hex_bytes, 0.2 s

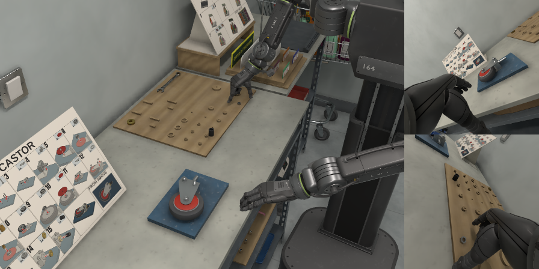R 144 903 1407, 0 100 0, -94 0 -34, 56, tips 13 -9 104, 12 84 105, 5 36 62, -9 34 55, -18 33 50. L 152 821 761, -29 96 3, 95 29 -11, 81, tips 13 10 103, 18 -89 104, 3 -90 105, -11 -90 102, -24 -88 86. Base. Camera 938, 0 61 79, 100 0 0

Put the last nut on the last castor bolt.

7FD80181C80080080082380185979F800789785800800800800800800800800800800800800800800800000800800800800800800800800800800800800800800800800800800
